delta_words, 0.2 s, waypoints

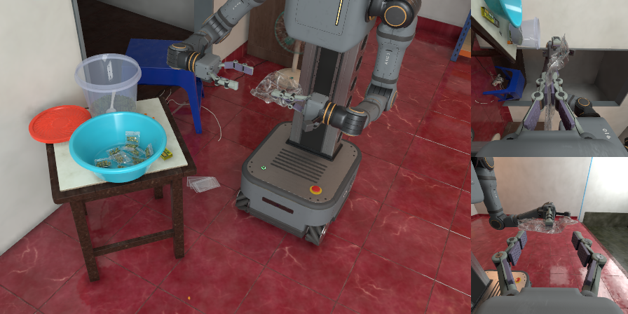R 62 735 1198, 88 0 -48, -48 0 -88, 85. L 165 757 1143, -88 -1 47, -1 -100 -4, 2. Camera 1538, 4 66 75, 100 -6 0

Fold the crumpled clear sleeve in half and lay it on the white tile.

R right 0 tipaway 1 close 1 L left 1 tipnear 2 tipleft 1 close 2
